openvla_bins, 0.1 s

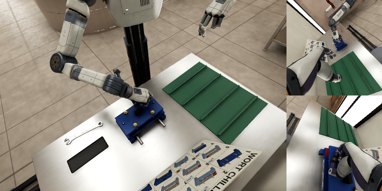R -4 37 785, 10 58 81, 98 -21 4, 13, tips 18 28 106, 18 67 108, 7 44 69, -10 40 62, -22 40 55. L 285 -288 652, 11 57 81, 77 -56 29, 70, tips 15 -5 125, 24 -89 125, 6 -89 125, -10 -40 66, -22 -40 59. Base. Camera 745, -10 -57 -82

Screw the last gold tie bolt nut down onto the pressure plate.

128 128 129 123 105 93 33 128 128 128 128 128 128 128 128 128 128 128 129 128 127 129 128 128 128 128 128 128 187 128 128 128 128 128 128 128 128 128 128 128 128 128 128 128 128 128 128
